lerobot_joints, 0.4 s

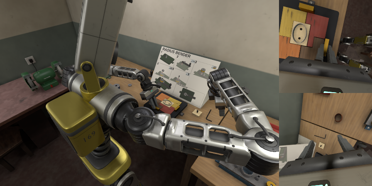R joints 104 71 -98 116 -105 80 107, 461 -331 186, 40 -11 -91, -81 -51 -29, 78. L joints 63 32 -79 109 -106 69 -16, 380 1 42, 1 -43 -90, -100 0 -1, 12. Torso joints 481. Base. Camera -163 -442 702, 54 57 -62, 69 -72 -6
{"right_j1.pos": 104.2, "right_j2.pos": 71.2, "right_j3.pos": -98.3, "right_j4.pos": 115.9, "right_j5.pos": -104.6, "right_j6.pos": 80.5, "right_j7.pos": 106.5, "right_grip.pos": 71, "left_j1.pos": 63.4, "left_j2.pos": 31.9, "left_j3.pos": -79.5, "left_j4.pos": 109.3, "left_j5.pos": -105.8, "left_j6.pos": 68.8, "left_j7.pos": -16.5, "left_grip.pos": 11, "t1.pos": 480.5, "forward.pos": 0.0, "left.pos": 0.0, "turn_left.pos": 0.0}

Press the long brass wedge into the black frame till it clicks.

{"right_j1.pos": 104.3, "right_j2.pos": 71.2, "right_j3.pos": -98.3, "right_j4.pos": 115.8, "right_j5.pos": -104.5, "right_j6.pos": 80.7, "right_j7.pos": 106.4, "right_grip.pos": 71, "left_j1.pos": 63.6, "left_j2.pos": 31.8, "left_j3.pos": -79.5, "left_j4.pos": 109.5, "left_j5.pos": -105.7, "left_j6.pos": 69.5, "left_j7.pos": -15.7, "left_grip.pos": 0, "t1.pos": 479.6, "forward.pos": 0.2, "left.pos": -0.2, "turn_left.pos": 0.0}
